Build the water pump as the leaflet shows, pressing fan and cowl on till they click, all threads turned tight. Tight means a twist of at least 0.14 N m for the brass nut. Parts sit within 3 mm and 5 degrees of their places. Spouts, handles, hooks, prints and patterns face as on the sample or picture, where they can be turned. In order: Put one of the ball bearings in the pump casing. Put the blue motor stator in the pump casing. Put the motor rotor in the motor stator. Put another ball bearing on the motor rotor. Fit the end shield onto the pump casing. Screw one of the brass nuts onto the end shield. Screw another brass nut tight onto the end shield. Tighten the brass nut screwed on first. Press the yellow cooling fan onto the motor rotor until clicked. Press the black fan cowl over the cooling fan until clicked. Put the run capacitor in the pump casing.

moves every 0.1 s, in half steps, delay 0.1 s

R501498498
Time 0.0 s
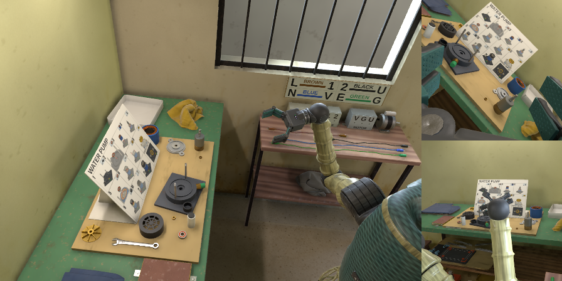C540 R567699512405517474470462587112e672798536

R501496498
R500486497e500486500
R498472499e501472498
R500460497e501462498
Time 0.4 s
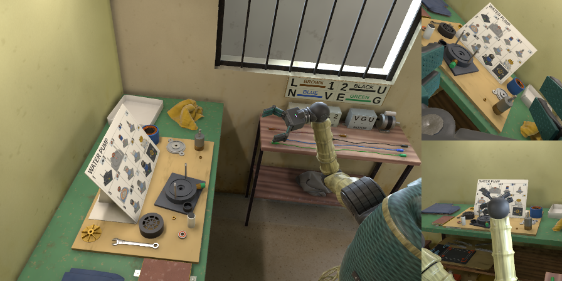C540 R567696512405517474470462587112e672795536

R501452498e497454503
R500446500e495448509
R500452500e499454504
R501456498e499458502
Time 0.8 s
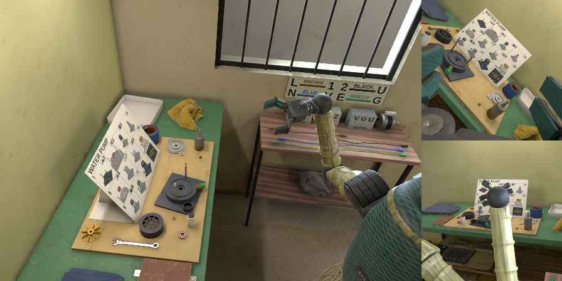C540 R567685512405517474470462587112e671784537

R501460498e501462498
R500462497e501462498
R500460497e501462498
R500456500e500458500
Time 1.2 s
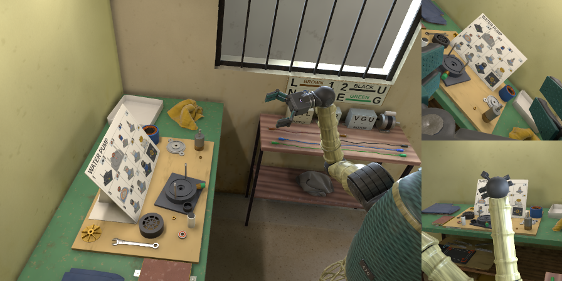C540 R567676512405517474470462587112e671775537

R500456500e500458500
R501458498e500460500
R501460498e500462500
R501462498e501462498
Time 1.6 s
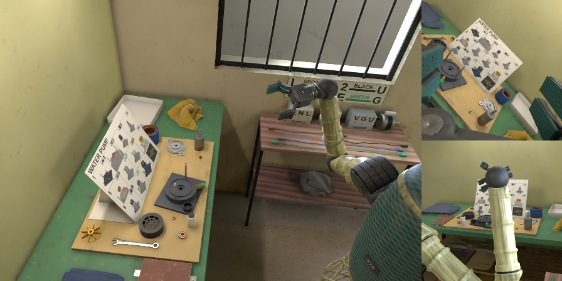C540 R567667512405517474470462587112e671766537

R498466499e504466495
R498474499e506474490
R501488498e505488491
hold
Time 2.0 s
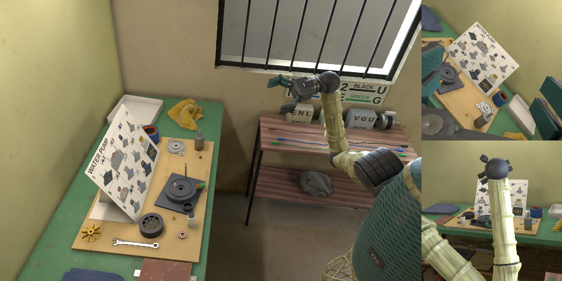C540 R567662512405517474470462587112e672761536

hold
hold
hold
hold
B502500494
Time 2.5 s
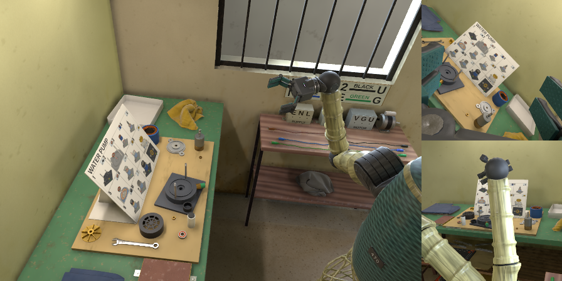C540 R567662512405517474470462587112e672761536

B506500482
B511500468
R500498500 B515499454
R502498501 B519499443
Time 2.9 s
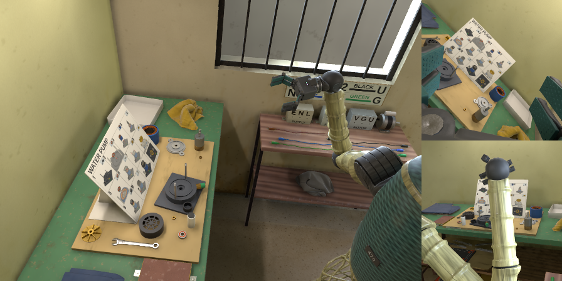C540 R573662519403517481476462589112e681761535

B522499436
B523499431
R500500497 B524498427
B524498428
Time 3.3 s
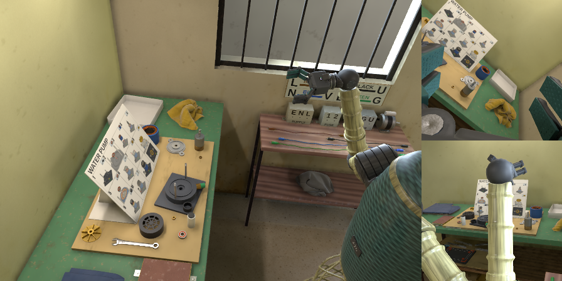C540 R592662536401517501494462592112e702761529

B522499435
B520499444
R498498499 B516499452
B512499464
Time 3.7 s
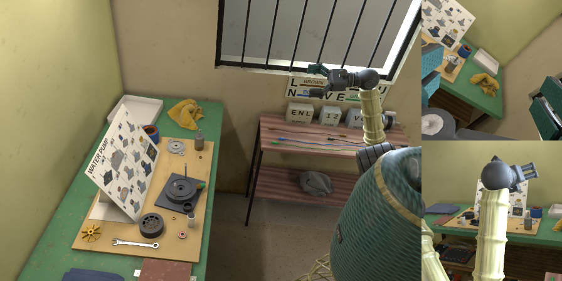C540 R613662548403517520512462592112e718761521

R500498497 B507500478
hold
R496498499
R498498499
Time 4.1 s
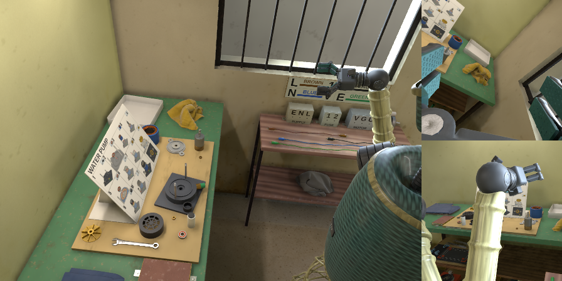C540 R619662551405517525517462591112e722761519

R498500499
hold
hold
R476508503497500500460
